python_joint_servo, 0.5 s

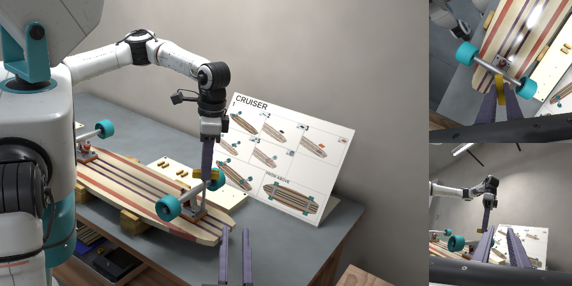R joints 1 28 2 89 -39 75 -94, 449 -179 190, 28 88 37, 95 -30 0, 30. L joints 103 23 -94 93 -78 91 -126, 459 72 191, 0 0 -100, 26 96 0, 17. Torso joints 391. Base. Camera 151 -827 748, 30 84 -44, 95 -30 8
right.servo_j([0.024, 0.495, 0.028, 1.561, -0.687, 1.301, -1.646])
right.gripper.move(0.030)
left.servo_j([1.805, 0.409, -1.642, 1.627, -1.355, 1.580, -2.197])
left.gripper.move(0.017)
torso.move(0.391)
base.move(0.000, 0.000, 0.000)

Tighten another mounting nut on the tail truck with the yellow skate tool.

right.servo_j([0.024, 0.493, 0.027, 1.556, -0.687, 1.305, -1.651])
left.servo_j([1.771, 0.411, -1.603, 1.628, -1.384, 1.606, -2.904])
left.gripper.move(0.001)
torso.move(0.393)
